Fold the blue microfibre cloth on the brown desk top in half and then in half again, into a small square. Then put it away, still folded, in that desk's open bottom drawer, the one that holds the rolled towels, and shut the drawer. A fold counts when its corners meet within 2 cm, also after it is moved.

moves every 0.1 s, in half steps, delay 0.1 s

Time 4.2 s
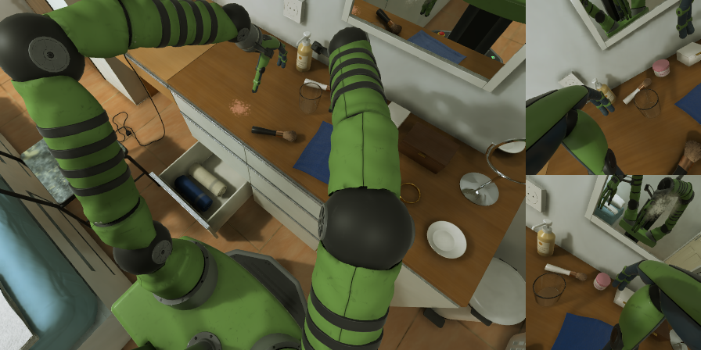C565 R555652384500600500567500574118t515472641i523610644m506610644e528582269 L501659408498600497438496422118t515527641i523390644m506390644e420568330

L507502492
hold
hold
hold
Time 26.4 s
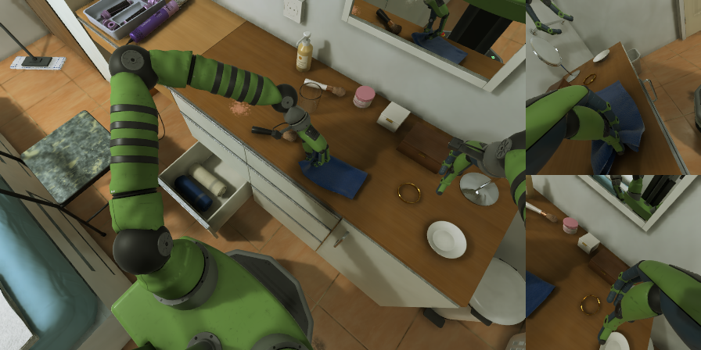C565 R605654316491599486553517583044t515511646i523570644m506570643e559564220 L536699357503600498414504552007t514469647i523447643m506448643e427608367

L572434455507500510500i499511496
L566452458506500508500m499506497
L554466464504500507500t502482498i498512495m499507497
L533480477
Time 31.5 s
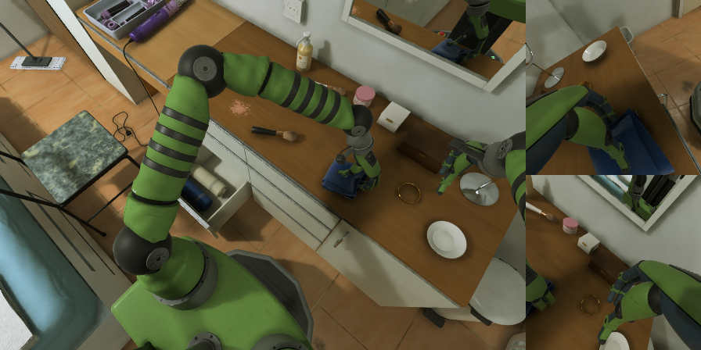C565 R606654316491599486553517583044t515511646i523570644m506570643e559564220 L564698339481597512417478551054t515494646i523424644m506424644e468602355

L513458480504502504500
L515468477504502504500
L512480479
L506488486501502502500
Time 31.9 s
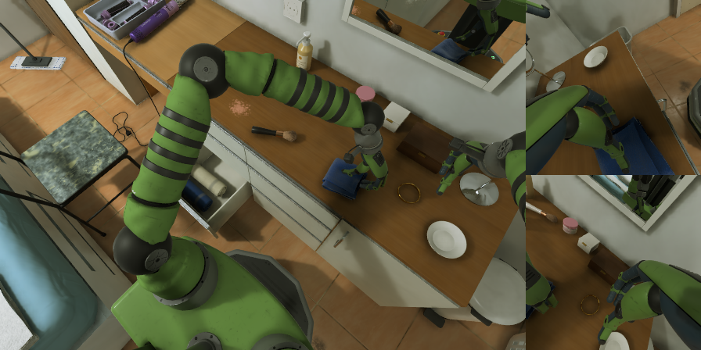C565 R606654316491599486553517583044t515511646i523570644m506570643e559564220 L566692336479597514418475551054t515494646i523424644m506424644e470599352

hold
hold
hold
L501516502498498496500t500502500i500499500m500499500
L504534507496496493500t500507499i500493500m500493500
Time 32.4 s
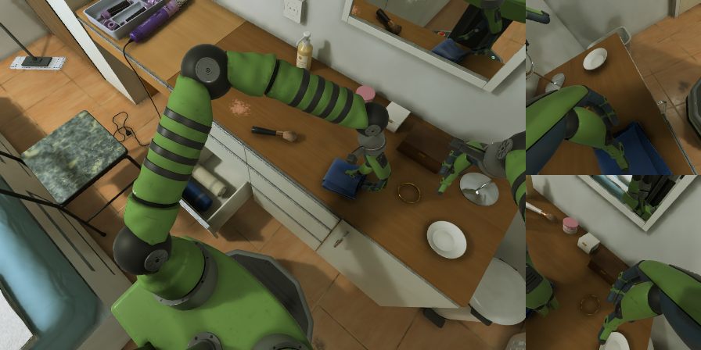C565 R606654316491599486553517583044t515511646i523570644m506570643e559564220 L567692335479597514419474552054t515494646i523424644m506424644e470599351

L503552510494496492500t500510499i500490500m500490500
L504556507t500508499i500492500
L500550504497498495500e503534519
L500540500
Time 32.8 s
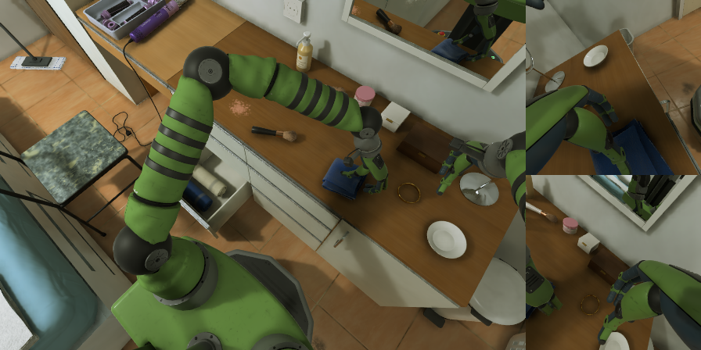C565 R606654316491599486553517583044t515511646i523570644m506570643e559564220 L567699336482598511417479551073t515503645i523415644m506415644e471604354

L497524499
L499510498
hold
hold
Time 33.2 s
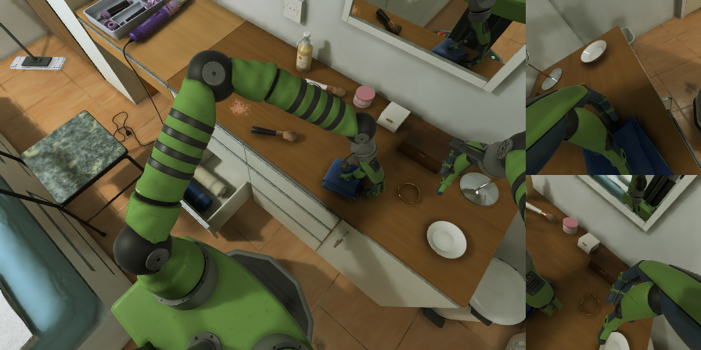C565 R606654316491599486553517583044t515511646i523570644m506570643e559564220 L568703336483598511416480551074t515504645i523415644m506414644e471606355

hold
L498498496501500502500t500499500i500503500m500503500
L497498495t500493501i500508500m500505500
L496498493503500505500t500490501i500505500m500505500
L496500493504500507500t500496501i500505500m500505500
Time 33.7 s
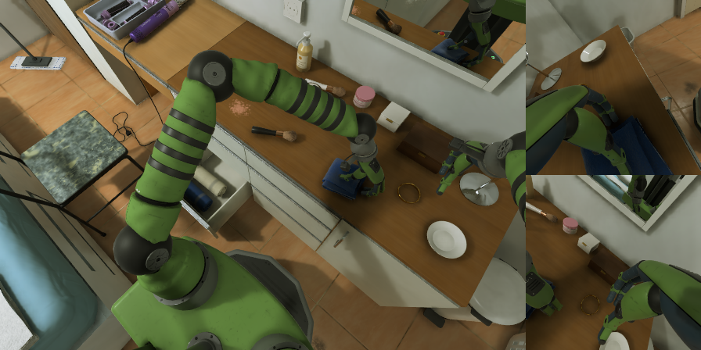C565 R606654316491599486553517583044t515511646i523570644m506570643e559564220 L567704336482598511416479551067t515500645i523420644m506418644e471605355

L496500493504500507500t500496501i500504500m500506500
L496500493503500505500i500503499m500502499
L497502495t500491501i500505499m500502499
L498504496t500498500i500501500m500501500
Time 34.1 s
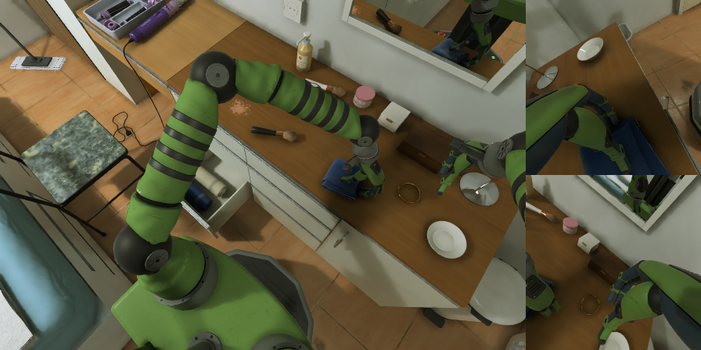C565 R606654316491599486553517583044t515511646i523570644m506570643e559564220 L567704335478597513417475550057t515495646i523424643m506423644e473605353

Lt500496501i500504500m500504500
Lt501490501i499508499m500507499
Lt501491501
Lt500494501i500504500
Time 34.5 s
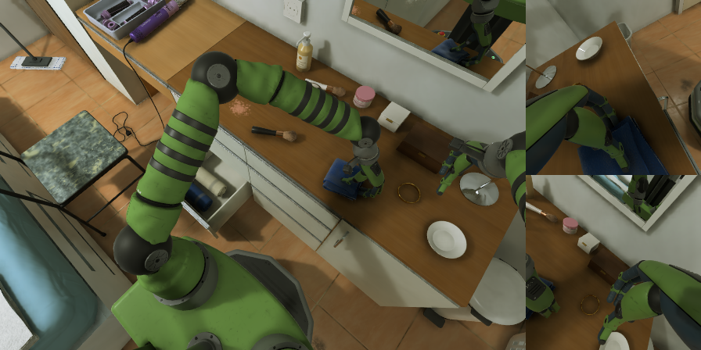C565 R606654316491599486553517583044t515511646i523570644m506570643e559564220 L567704335478597513417475550044t515488647i523431643m506428643e474605353

Lt500497500i500502500m500503500
Lt500499500
Lt500500499i500500501m500501501
Lm500501501
L497500499t500497500i500502500m500502500
L496502500t500492501i500506499m500504499
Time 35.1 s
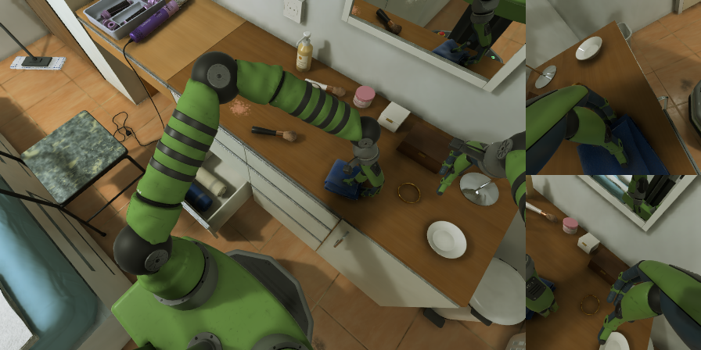C565 R606654316491599486553517583044t515511646i523570644m506570643e559564220 L567704335478597513417475550039t515487646i522434644m506432643e474605353

L494504501t500488501i500508498m500505499
L493506504t500488501m500505499
L493508504t501489501i500505499m500505500
L491508504t501489501i500504500m500504500
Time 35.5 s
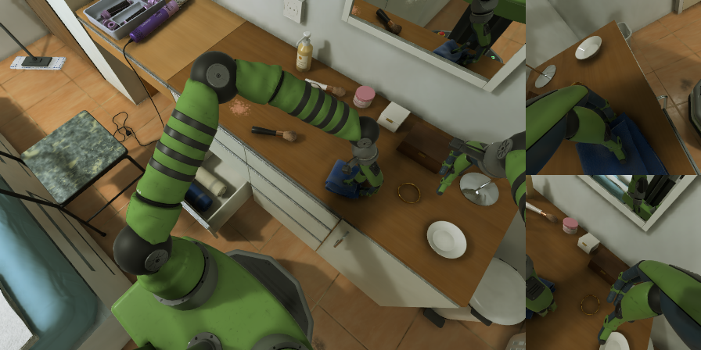C565 R606654316491599486553517583044t515511646i523570644m506570643e559564220 L566705335478597513417475550026t515481647i523441642m506438642e473605353

L491510504i500504500m500503500
L491510504t501489500m500503499
L491512504500500500500i499503499m500503500
Lt501489500i499503499
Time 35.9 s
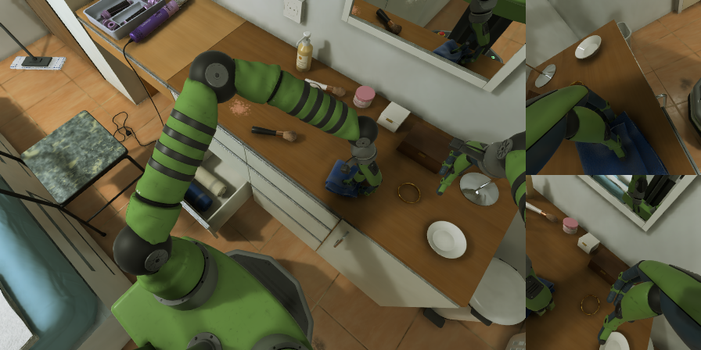C565 R606654316491599486553517583044t515511646i523570644m506570643e559564220 L565705336478597513417474550019t515478647i522444642m506442642e473605354

Lt500489500i500504499m500503500
Lt500489500i500505499
Lt500489500m500503499
Lt500488500i499504499
Lm500503500
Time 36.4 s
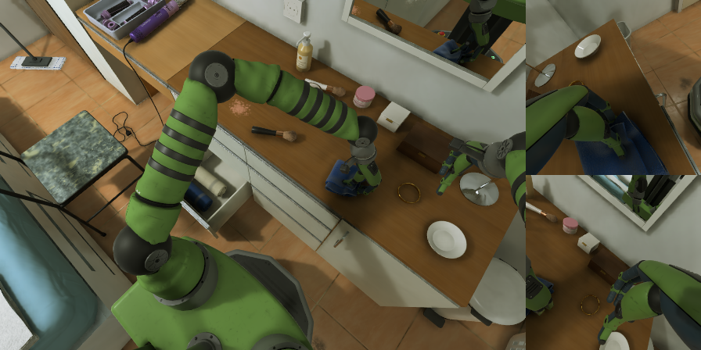C565 R606654316491599486553517583044t515511646i523570644m506570643e559564220 L565705336478597513417474550015t515476646i522447642m506445643e473604354

Li500504499
Lt501488500
Lt501487500i500505499m500503499
L494502501
L492484502
L489460501
L485428501t501487500i499505498m500503499
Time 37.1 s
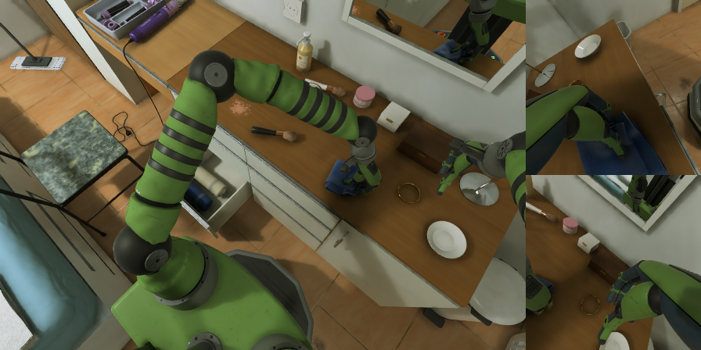C565 R606654316491599486553517583044t515511646i523570644m506570643e559565220 L564704336478597513418474550012t515474647i523448642m506446643e471603353

L482404496
L475390490
L472390485
L470400481i499506498
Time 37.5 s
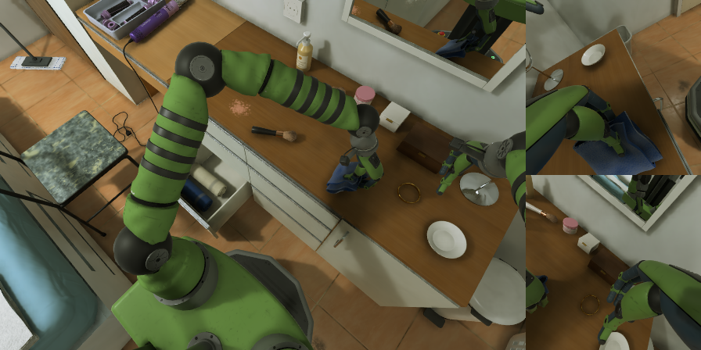C565 R606654316491599486553517583044t515511646i523570644m506570643e559564220 L562690336478597513417475550011t515473647i523447643m506446643e465595351

L475420481
L482450487
L489476492m500504499
hold
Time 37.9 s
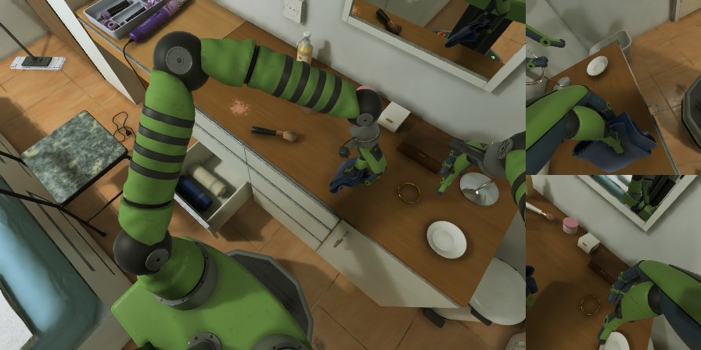C565 R606654316491599486553517583044t515511646i523570644m506570643e559564220 L558678333478597513417475550011t515473647i523447643m506446643e460590349

hold
Lt500488500
L499498498
hold
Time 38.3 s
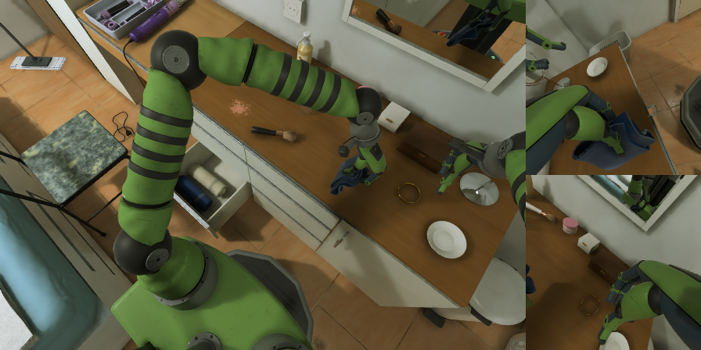C565 R606654316491599486553517583044t515511646i523570644m506570643e559564220 L558678333478597513417475550010t515472647i523447643m507446643e460589348

hold
hold
hold
hold
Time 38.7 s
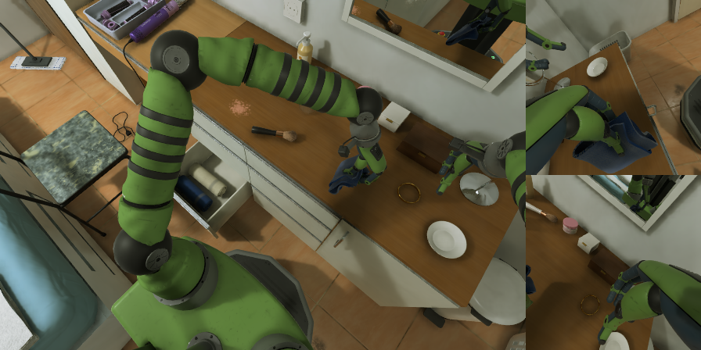C565 R606654316491599486553517583044t515511646i523570644m506570643e559564220 L558678333478597513417475550010t515472647i523447643m507446643e460589348

hold
hold
L470498511
L438498524e443488511
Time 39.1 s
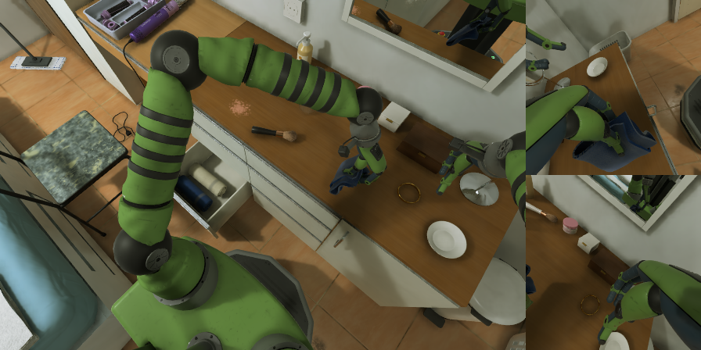C565 R606654316491599486553517583044t515511646i523570644m506570643e559564220 L558678333478597513417475550010t515472647i523447643m507446643e460589349

L399496539502494499500e406472509
L375498549503486496500
L361496554502478495500
L358498555503474492500t501489499
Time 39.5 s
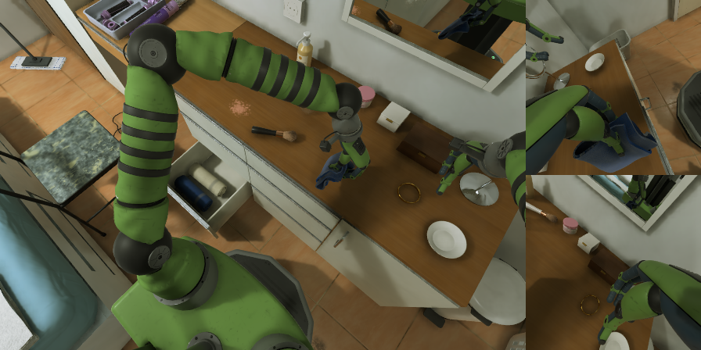C565 R606654316491599486553517583044t515511646i523570644m506570643e559564220 L543677339479597513415475547010t515472647i523447643m507446643e443583349

L356498556502472490500
L356498556502470490500
L356498556502470490500i499507498
L358496555502470490500
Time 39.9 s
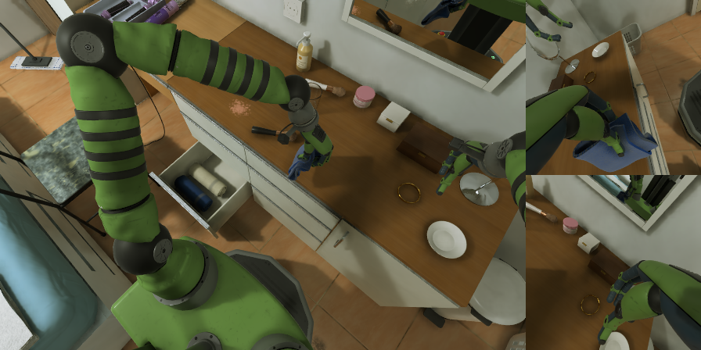C565 R606654316491599486553517583044t515511646i523570644m506570643e559564220 L521677348483598511408480533010t514472647i523447643m507446643e421574340

L363498553503470492500
L371498551503472492500t502488500m499505499
L380498546501474493500m499505498
L388498545501476493500
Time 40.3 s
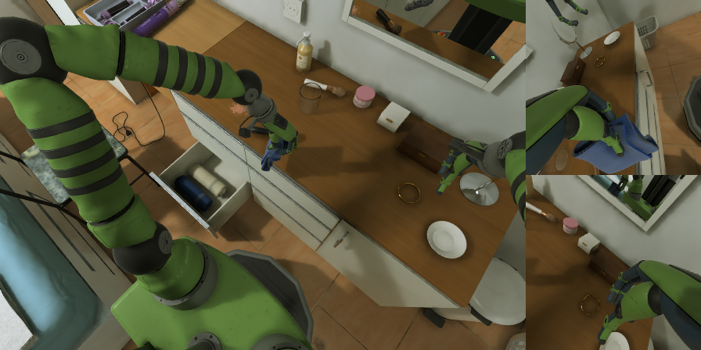C565 R605654316491599486553517583044t515511646i523570644m506570643e560564220 L497677357487599509402486516010t514472647i523448643m506446644e407567326

L394498542501478493500
L393498540502478495500i498507497
L389500542502476495500
L383506543503474492500
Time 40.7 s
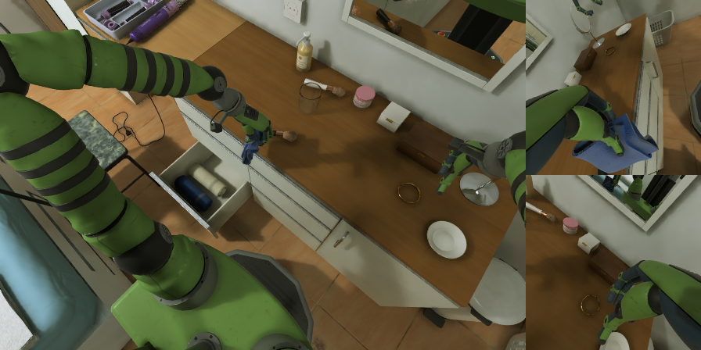C565 R605654316491599486553517583044t515511646i523570644m506570643e560564220 L483677364490599508401489505009t513471647i523448643m506446644e406561312

L375514549503472492500
L369526552504472489500
L368540554504470489500
L372558553504470489500
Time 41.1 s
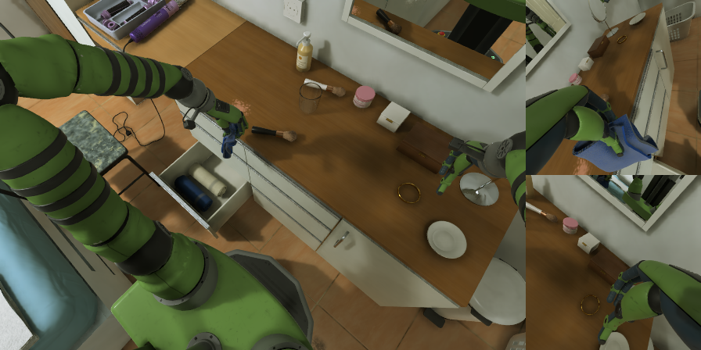C565 R606654316491599486553517583044t515511646i523570644m506570643e560564220 L464680371493599508401494490009t513471647i523448643m506446644e409559306

L383578552504470491500
L395596546503470492500
L411612540503470492500
L428622534502470490500e369596579
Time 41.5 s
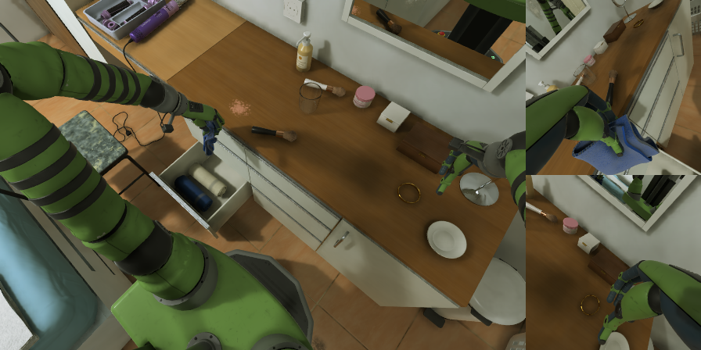C565 R605654316491599486553517583044t515511646i523570644m506570643e560564220 L446692380498600509403500474009t512471647i523448643m506446644e397566316

L445622528503470492500
L458618523503472492500
L470612517503476492500
L478606513503478492500
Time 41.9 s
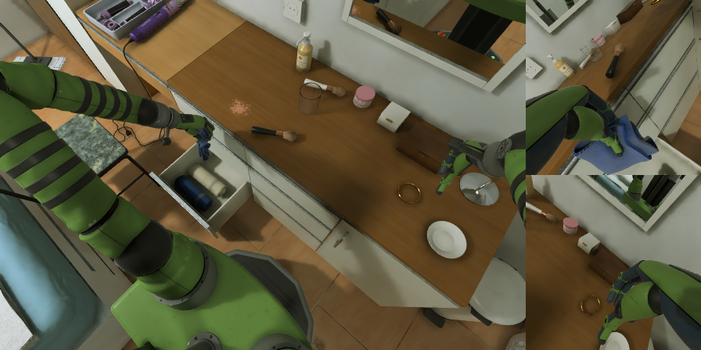C565 R605654316491599486553517583044t515511646i523570644m506570643e560564220 L437712385501600509409505459009t512471647i523448643m506446644e374585327

L481604512503478492500
L484606513503476492500e360704496
L483614515503474492500e383708489
L482626518504472491500e408710486
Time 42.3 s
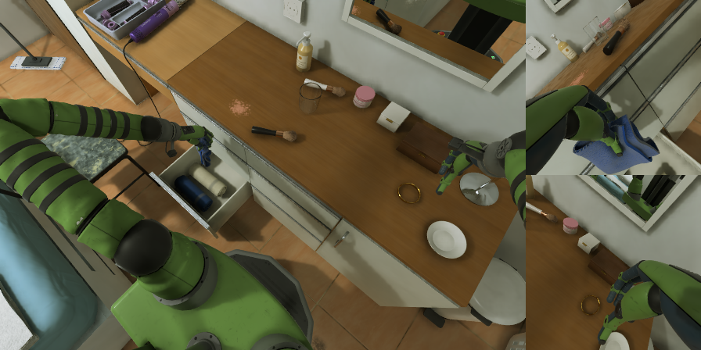C565 R605654316491599486553517583044t515511646i523570644m506570643e560564220 L434729387504599510415509449009t512471647i523448643m506446644e351616327

L482636518504472491500e425718475
L481642516504470489500
L480646514504470489500
L480648514504468489500
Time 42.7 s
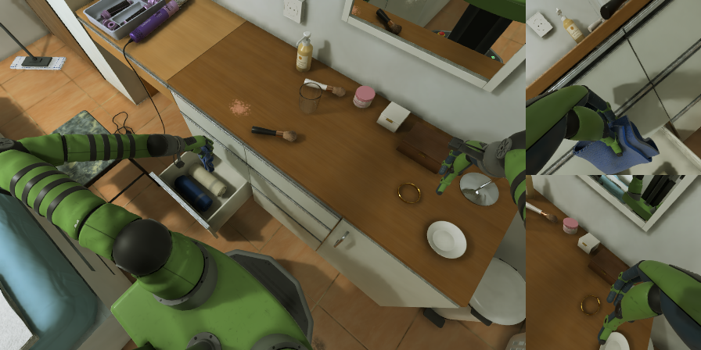C565 R605654316491599486553517583044t515511646i523570644m506570643e560564220 L431751390508599513424514436009t512471647i523448643m506446644e340650323

L481648516504470489500e493708432
L481646516503472492500e510696430
L481646516503476492500
L482632513502482495500
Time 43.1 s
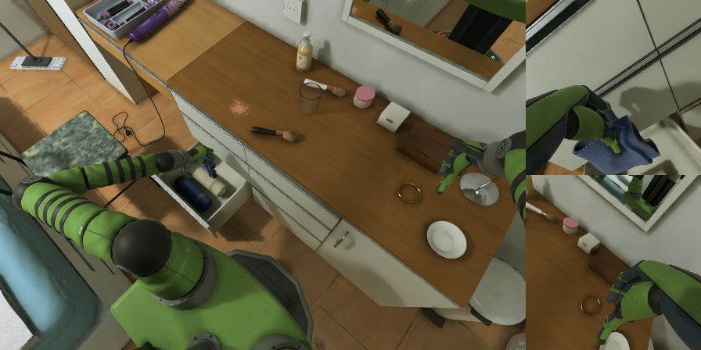C565 R605654316491599486553517583044t515511646i523570644m506570643e560564220 L428775393511598515436519425009t512471647i523448643m506446644e340681313

L486614512
L490580507
L495544503
hold
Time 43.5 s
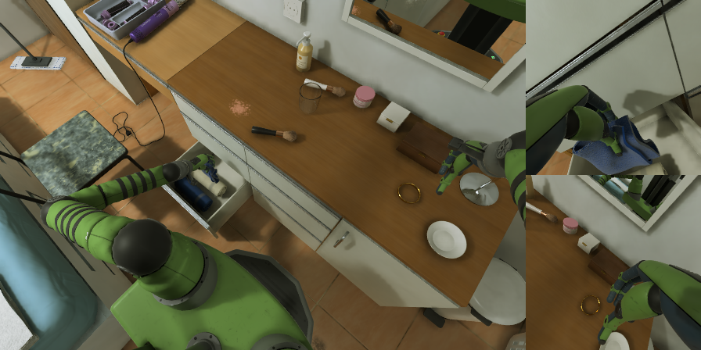C565 R605654316491599486553517583044t515511646i523570644m506570643e560564220 L426792395512598516441521422009t512471647i523448643m506446644e345694310

hold
hold
hold
L500498500
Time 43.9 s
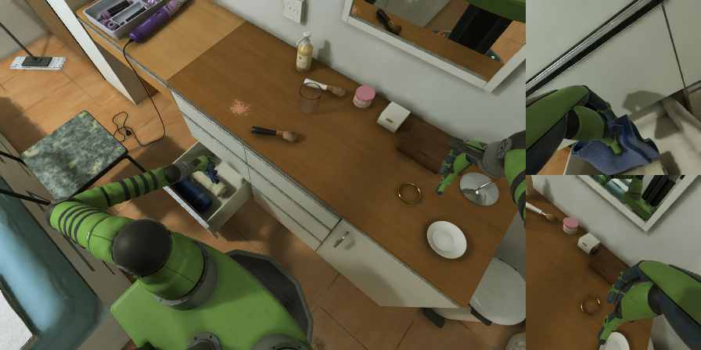C565 R605654316491599486553517583044t515511646i523570644m506570643e560564220 L426794395512598517441521422009t512471647i523448643m506446644e345694310

hold
hold
hold
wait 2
R501506497e501510497 L499504498e499514494
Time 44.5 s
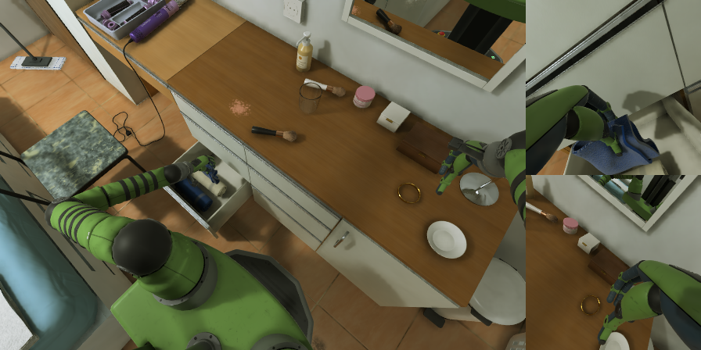C565 R605654316491599486553517583044t515511646i523570644m506570643e560564220 L426794395512598517441521422009t512471647i523448643m506446644e345694310

R501522497e501524497 L499520498e499528494
R501542497e502542499 L501540497e502546495
R499554498e500552500 L500554500e501556497
R499560498e500556500 L500558500e502560499
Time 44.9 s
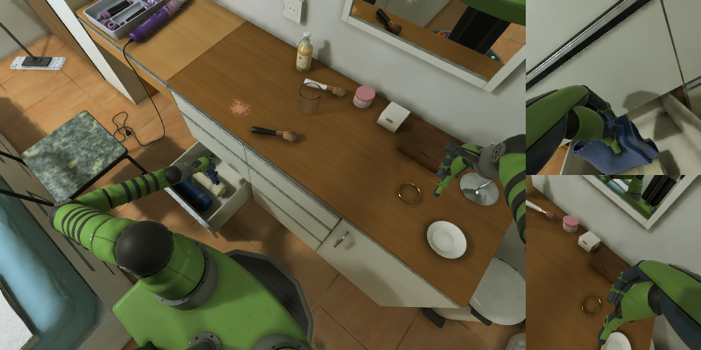C565 R605660316491599486553517583044t515511646i523570644m506570643e560569220 L426799395512598517441521422009t512471647i523448643m506446644e345700310

R499552498e499556498 L500550500e499556498
R501536497e498542496 L499534498e497540499
Le497522499
L499504498
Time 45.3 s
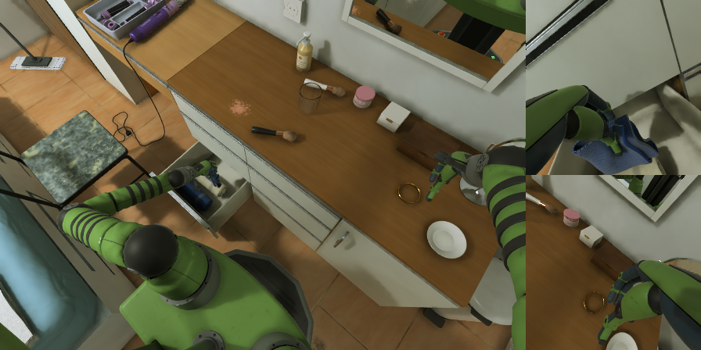C565 R605667316491599486553517583044t515511646i523570644m506570643e560577220 L426806395512598517441521422009t512471647i523448643m506446644e345707310

hold
hold
hold
hold
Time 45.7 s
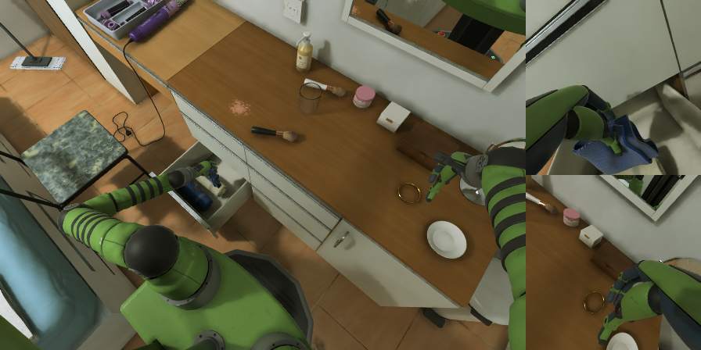C565 R606667316491599486553517583044t515511646i523570644m506570643e560577220 L426806395512598517441521422009t512471647i523448643m506446644e345707310

L504514500
L507532501502498499500
L515554508506498495500
L521568516512498492500
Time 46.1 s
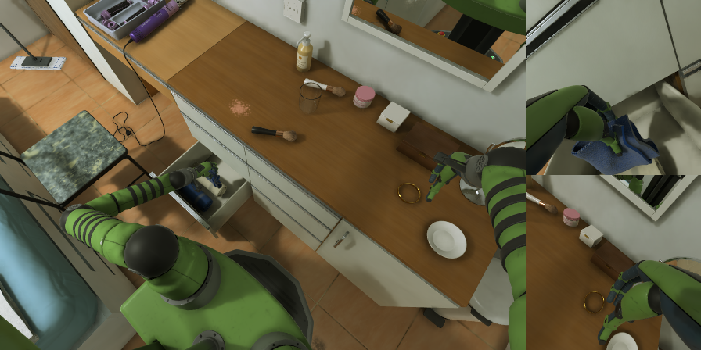C565 R606667316491599486553517583044t515511646i523570644m506570643e560577220 L427810396513598517442522422008t512471647i523448643m506446644e347711309

L529578528516498487500
L533582535520500486500
L537584538520500486500
L538586539517500489500
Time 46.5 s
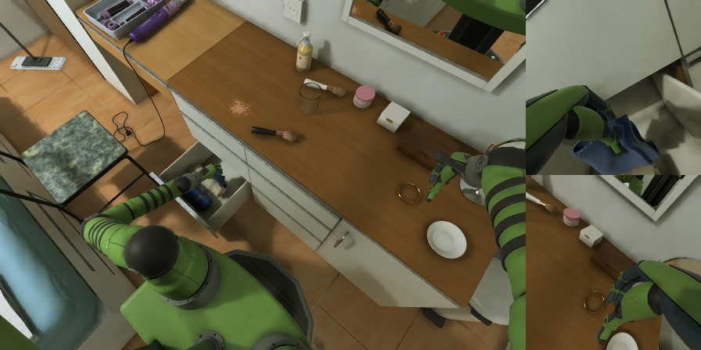C565 R606667316491599486553517583044t515511646i523570644m506570643e560577220 L432823401520595526444533424008t512470647i523448643m506446644e356727305

L538588539
L538588541504500498500
L539586543496498504500
L543582546490498507500
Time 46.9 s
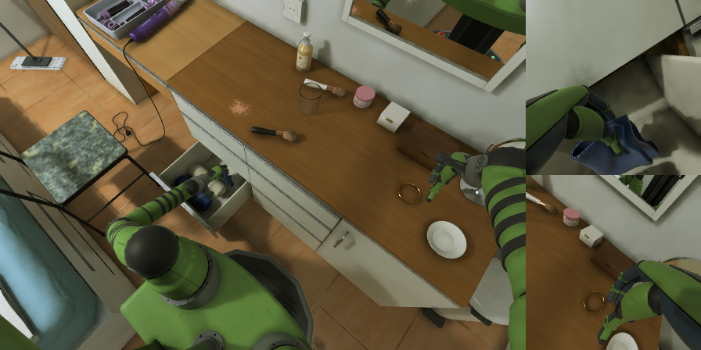C565 R606667316491599486553517583044t515511646i523570644m506570643e560577220 L438837408522593529445536425008t512470647i523448643m506446644e370739309

L545580549486498512500
L546576553482500513500
L546566553484500513500
L544554552486500512500
